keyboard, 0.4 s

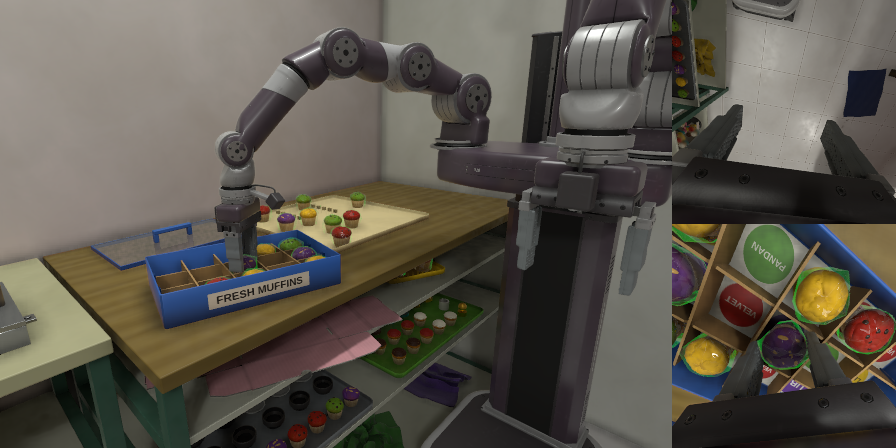R -194 303 780, 0 100 0, -25 0 -97, 52. L 269 185 436, 0 100 0, 72 0 -69, 94. Base. Camera 358, 0 28 96, 100 2 0

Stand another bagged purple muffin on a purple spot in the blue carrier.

R> z15
